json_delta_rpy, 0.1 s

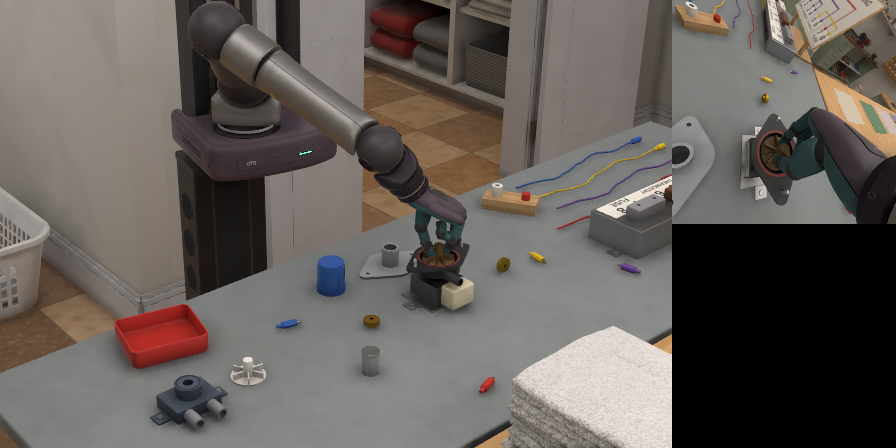R 604 130 91, 0 0 -100, 30 96 0, 4, tips 15 32 124, 17 58 125, 7 44 64, -10 41 57, -22 41 51. Base. Camera 2046 -820 1014, -79 41 -45, 46 89 0

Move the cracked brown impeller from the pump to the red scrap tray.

{"arm": {"position": {"x": -1.9, "y": -8.8, "z": 11.8}, "grip": 0.00, "thumb": {"thumb_x": 1.0, "thumb_y": 3.8, "thumb_z": -2.1}, "index": {"index_x": 0.9, "index_y": -3.5, "index_z": -2.9}, "ring": {"ring_x": -0.8, "ring_y": 1.2, "ring_z": -1.3}}}
